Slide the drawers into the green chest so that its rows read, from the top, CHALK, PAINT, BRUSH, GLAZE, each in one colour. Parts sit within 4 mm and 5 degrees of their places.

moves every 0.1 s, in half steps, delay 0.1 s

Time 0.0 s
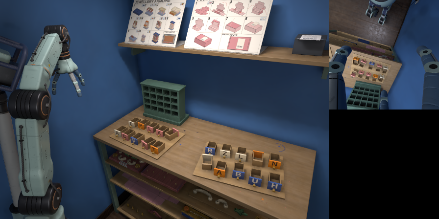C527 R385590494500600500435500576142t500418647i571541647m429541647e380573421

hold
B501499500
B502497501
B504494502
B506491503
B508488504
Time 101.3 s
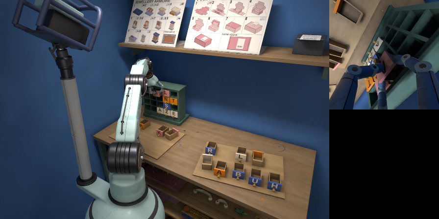C527 R478650611522592532552461576035t500491641i532512646m468511646e458594505

Rt500495500i504503500m496503500
Rt500471504i513511500m487512500
Rt500471504i511511500m489512500
Rt500476503i505507500m495508500
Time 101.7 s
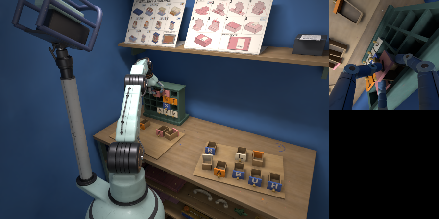C527 R478650611522592532552461576058t500475644i539519646m461518646e458594504

Rt500489501i497501500m503501500
Rt500495501i495498500m506499500
R499502498
R493500490
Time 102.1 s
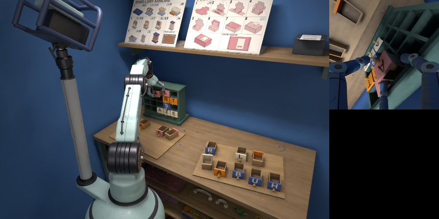C527 R478650611522592532552461576072t500458646i540522646m461522646e458593504

R486500481m501500500
R480498472i499500500
R481500467
R493504463498504501500
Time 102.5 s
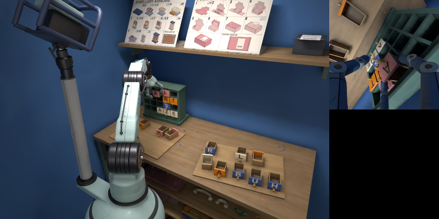C527 R475650606522592532551461576071t500457646i538521646m462522646e457584499

R507508463498506501500
R524512468498506501500
R536512479498506501500
R536506501
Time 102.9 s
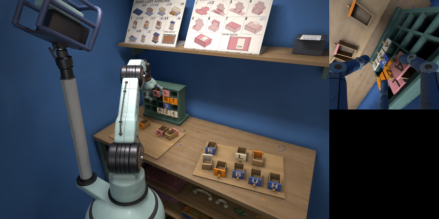C527 R477652599523592531555462575071t500457646i538522646m462522646e459579495

R528498524498502501500
R521500536
R519502536
R514502527
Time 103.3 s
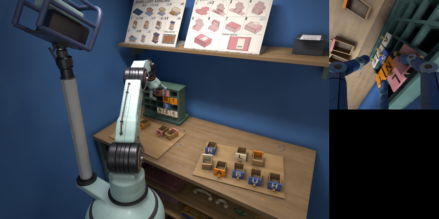C527 R483652604522593529556463574071t500457646i538521646m462522646e461587501

R509500516502500499500
hold
R502500503
Ri501503500
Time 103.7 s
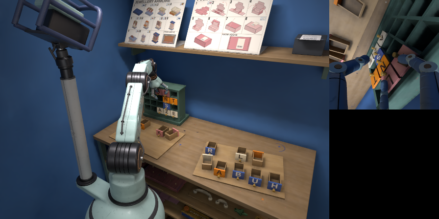C527 R485652607523593530556462574069t500457646i537519646m462522646e462590502

hold
R499502498i501505500
R489500485i501506501
R478504466
